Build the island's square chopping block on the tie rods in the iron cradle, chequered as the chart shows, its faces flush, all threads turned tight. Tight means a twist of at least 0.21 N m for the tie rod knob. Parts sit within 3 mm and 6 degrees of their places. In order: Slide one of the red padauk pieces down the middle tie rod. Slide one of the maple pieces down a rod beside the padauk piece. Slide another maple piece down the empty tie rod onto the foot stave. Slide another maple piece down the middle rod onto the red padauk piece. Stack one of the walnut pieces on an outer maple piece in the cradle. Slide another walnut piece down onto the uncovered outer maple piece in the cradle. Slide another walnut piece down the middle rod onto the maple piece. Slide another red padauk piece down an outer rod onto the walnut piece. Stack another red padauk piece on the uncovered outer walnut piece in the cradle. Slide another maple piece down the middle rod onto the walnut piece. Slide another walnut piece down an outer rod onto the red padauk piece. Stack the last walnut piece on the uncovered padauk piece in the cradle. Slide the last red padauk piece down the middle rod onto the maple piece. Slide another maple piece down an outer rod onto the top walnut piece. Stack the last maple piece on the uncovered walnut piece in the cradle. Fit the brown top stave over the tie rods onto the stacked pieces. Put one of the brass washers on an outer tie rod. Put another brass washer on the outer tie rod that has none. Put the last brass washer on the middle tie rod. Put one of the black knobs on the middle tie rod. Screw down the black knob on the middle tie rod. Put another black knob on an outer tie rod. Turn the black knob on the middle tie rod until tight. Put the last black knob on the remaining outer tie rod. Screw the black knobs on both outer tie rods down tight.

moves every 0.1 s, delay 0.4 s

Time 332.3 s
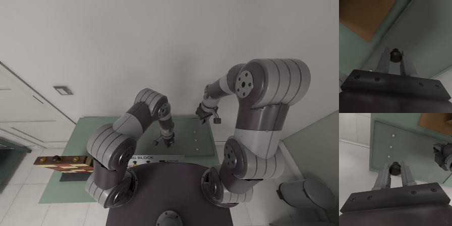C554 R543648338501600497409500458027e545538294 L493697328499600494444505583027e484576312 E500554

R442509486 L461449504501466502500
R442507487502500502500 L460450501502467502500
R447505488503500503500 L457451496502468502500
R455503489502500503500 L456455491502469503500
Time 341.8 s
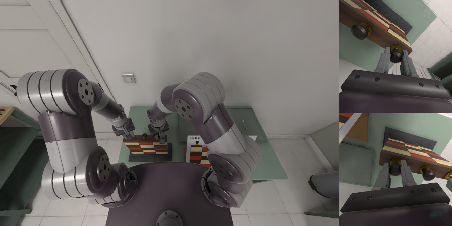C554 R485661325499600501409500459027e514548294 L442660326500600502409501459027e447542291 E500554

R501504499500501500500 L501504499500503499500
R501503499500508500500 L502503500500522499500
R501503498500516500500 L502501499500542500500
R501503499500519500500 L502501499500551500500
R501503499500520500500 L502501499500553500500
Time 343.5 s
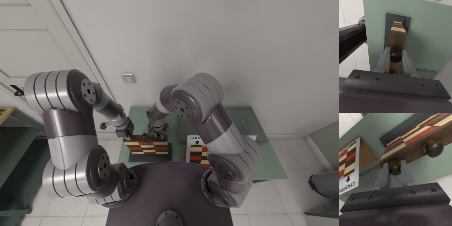C554 R485661325500600501406500534027e513548294 L442662326502600499503501600027e446544294 E500554

R501503498500512500500 L502502500500531499500
R501503498500500500511 L502502500500507500511
R501502498500478500500 L502501500500479500500
R501500499500457500500 L502499499500457500500
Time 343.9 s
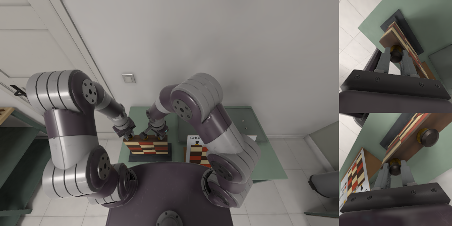C554 R485661325501600501423500564027e513548295 L442662326500600498581502559027e447544294 E500554

R501497500500448500500 L501497499500448500500
R501498499500446500500 L501498498500447500500
R501499498500446500500 L501499499500447500500
R501500499500446500500 L501500499500446500500
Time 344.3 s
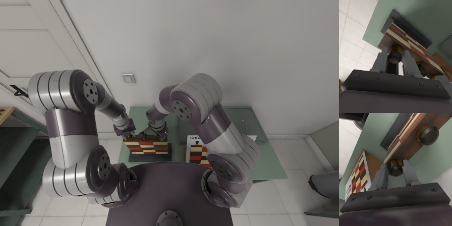C554 R485662325501600501420500560038e513549294 L442663326499600497587502548038e447544294 E500554

R501500500500447500500 L501500499500446501500
R501499499500447500500 L501499499500447501500
R501499499500446500500 L502499499500447500500
R501499499500446500500 L501499499500446500500
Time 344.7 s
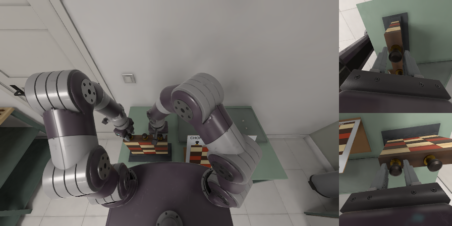C554 R485662325500600502401500483038e514548294 L442662326502600498526501597038e446544293 E500554

R501499499500447500500 L501499499500446500500
R501500499500447500500 L501499499500447500500
R501500499500446500500 L501499500500447501500
R501499499501446500500 L501499500500447501500
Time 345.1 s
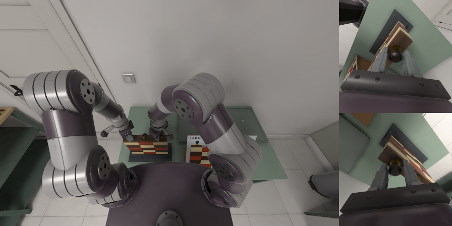C554 R485662325498600501445500417038e514548294 L442662326503600500446501584038e446543293 E500554

R501499499501446500500 L501500499500446500500
R501500499500450500500 L501500498500450500500
R501500499500469500500 L500499498500469500500
R501499499500494500461 L500499499500493500462
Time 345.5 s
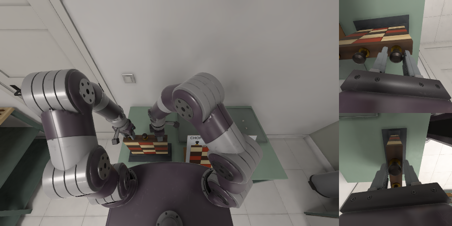C554 R485662325498600499523499403038e514549295 L442662326502600502402501519038e446543293 E500554

R501499499500522500500 L501499499500521500500
R501499499500543500500 L502500499500544500500
R502500499500552500500 L502500500500553500500
R502500498500554500500 L502500500500554499500
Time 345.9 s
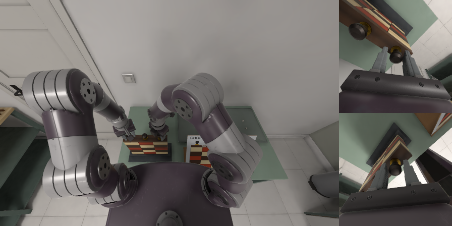C554 R485662325499600499578500437038e514549295 L442662326500600503411501455038e447543293 E500554

R502500498500554500500 L502500500500554499500
R502500498500554500500 L502500500500554500500
R502500498500554500500 L503500500501554500500
R502500497500553500500 L503500500501554499500
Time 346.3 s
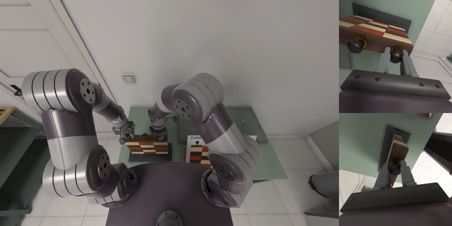C554 R485662325499600499538500407027e514549295 L442662326501600502400501504027e447543293 E500554

R502500497500553500500 L503500500500554499500
R502500497500554500500 L503500500500554500500
R502500497500554500500 L503500500500553500500
R502500497500554500500 L503500500500554499500
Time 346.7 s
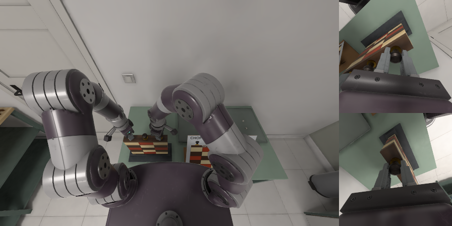C554 R485662325499600501457500410027e514549294 L442662325502600500435501576027e446543293 E500554

R501500497500554500500 L503500500500555499500
R501500497500554500500 L503500500501554499500
R501500497499554500500 L503500500501554499500
R500500497499549500500 L503500500501550499500
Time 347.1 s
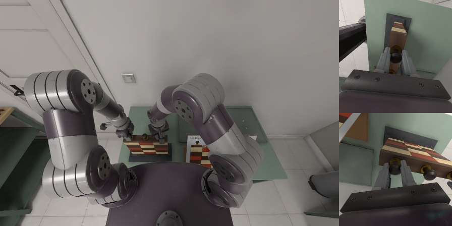C554 R485662325500600502405500470027e514549294 L442662325502600498511502599027e447544293 E500554

R500500497500530500500 L503500500501531499500
R500500497500507500511 L503500500501507499511
R500500497500479500500 L503500500501479499500
R500500498500456500500 L503500500501456499500
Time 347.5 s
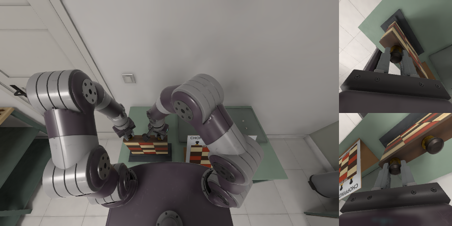C554 R486662325501600501413500550027e514549294 L442662325500600497581502559027e447544294 E500554

R500500498500447500500 L501499498500447500500
R500500498499446500500 L500499498500447500500
R501499499499446500500 L501499499500447500500
R501499499500446500500 L502499499500447500500
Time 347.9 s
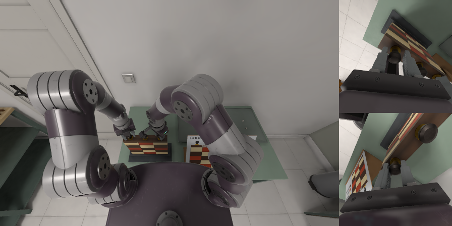C554 R485662325501600501421500561027e513549294 L442662326499600497588502548038e447544294 E500554

R501500499500446500500 L502499499500446501500
R501500499500446500500 L501499499500446501500
R501499499500447500500e499497503 L501499499500447500500e500500499
R501499499500447500500 L501499499500447500500
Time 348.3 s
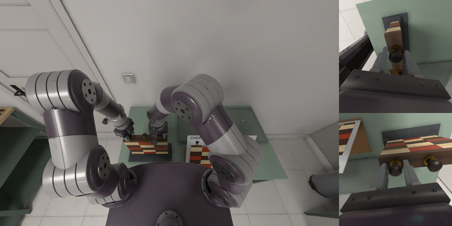C554 R485662325500600501401500484038e514549294 L442662326502600498526501597038e446544294 E500554

R501499499500447500500 L500499500500447500500
R502500499500446500500 L500499499500446500500
R502499499500446500500 L501499499500446500500
R501499499500447500500 L501499499500447500500
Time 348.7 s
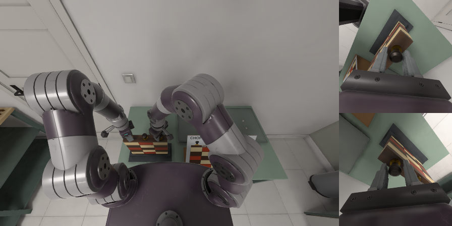C554 R485662325499600501445500416038e514549294 L442663326502600500446501584038e446544293 E500554

R501499499500447500500 L501499499500447500500
R501500499500450500500 L501499499500450501500
R500499499500469501500 L501499499500469501500
L501499499500489500500
